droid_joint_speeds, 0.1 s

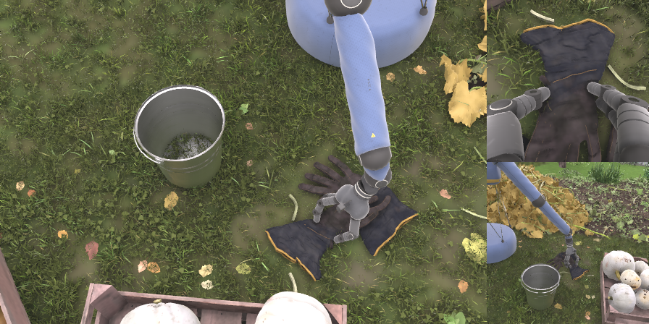R joints 40 14 -74 15 -30 -41 -120, 758 -503 25, 5 -53 -84, -98 -20 6, 76, tips 0 -44 176, 15 45 178, -15 65 177. Torso joints 466. Camera 1312 -914 1680, -47 13 -87, 38 92 -6

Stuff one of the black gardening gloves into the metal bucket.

[0.00, 0.00, 0.00, 0.00, 0.00, 0.00, 0.00, 0.77, 0.000, 0.032, -0.013, 0.000, -0.034, -0.009, 0.000, -0.037, -0.009, 0.000]
